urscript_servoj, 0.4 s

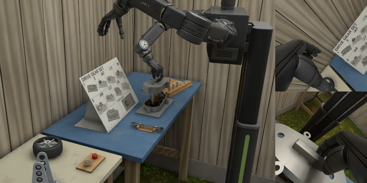R joints 85 32 -114 95 121 -76 -116, 385 -115 175, 0 1 -100, -98 22 0, 10, tips 13 28 104, 19 51 105, 5 50 106, -9 36 47, -18 35 43. L joints 127 71 -105 101 102 -70 6, 512 320 503, 0 0 -100, -90 43 0, 81, tips 13 10 103, 18 -89 104, 3 -90 105, -11 -90 102, -24 -88 86. Torso joints 876. Base. Camera 133 1606 782, 19 -91 -37, -98 -21 2
servoj([1.4899, 0.5649, -1.9835, 1.6578, 2.1056, -1.3286, -2.0197]) # right
rq_move(222) # right
set_thumb([0.013, 0.028, 0.104]) # right
set_index([0.019, 0.051, 0.105]) # right
set_middle([0.005, 0.050, 0.106]) # right
set_ring([-0.009, 0.036, 0.047]) # right
set_little([-0.018, 0.035, 0.043]) # right
servoj([2.2147, 1.2387, -1.8280, 1.7668, 1.7849, -1.2301, 0.1002]) # left
rq_move(0) # left
set_thumb([0.013, 0.010, 0.103]) # left
set_index([0.018, -0.089, 0.104]) # left
set_middle([0.003, -0.090, 0.105]) # left
set_ring([-0.011, -0.090, 0.102]) # left
set_little([-0.024, -0.088, 0.086]) # left
set_torso([0.876])
set_base([0.000, 0.000, 0.0000])

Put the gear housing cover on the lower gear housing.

servoj([1.5248, 0.5012, -2.1174, 1.6165, 2.1628, -1.2410, -2.1026]) # right
rq_move(255) # right
set_thumb([0.016, 0.052, 0.094]) # right
set_index([0.018, 0.039, 0.101]) # right
set_middle([0.004, 0.037, 0.100]) # right
set_ring([-0.009, 0.035, 0.047]) # right
servoj([2.2211, 1.2361, -1.8238, 1.7623, 1.7897, -1.2390, 0.0995]) # left
set_torso([0.872])
set_base([0.000, 0.000, 0.0001])
